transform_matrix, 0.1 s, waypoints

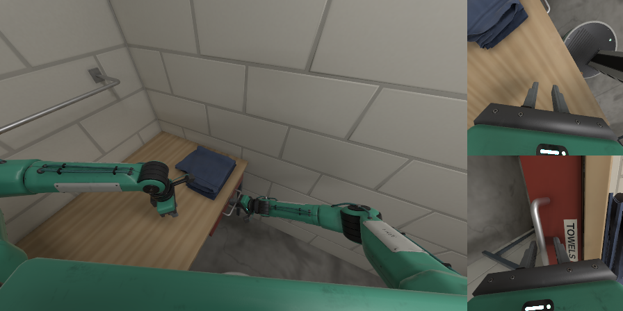R 554 38 709, 32 79 -53, 20 49 85, 35. L 376 246 981, 0 0 -100, -92 -38 0, 28. Base. Camera 135 6 1552, 68 5 -73, 7 -100 0
right matrix: -0.926 0.196 0.322 0.554 0.377 0.490 0.786 0.038 -0.004 0.849 -0.528 0.709; gripper: 0.035
left matrix: 0.382 -0.924 -0.002 0.376 -0.924 -0.382 0.001 0.246 -0.002 0.001 -1.000 0.981; gripper: 0.028
base: 0.000 0.000 0.000

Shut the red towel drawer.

right matrix: -0.925 0.198 0.323 0.555 0.379 0.491 0.785 0.041 -0.003 0.849 -0.529 0.710; gripper: 0.036
left matrix: 0.382 -0.924 -0.002 0.376 -0.924 -0.382 0.002 0.246 -0.003 0.001 -1.000 0.981
base: 0.000 0.000 -0.001
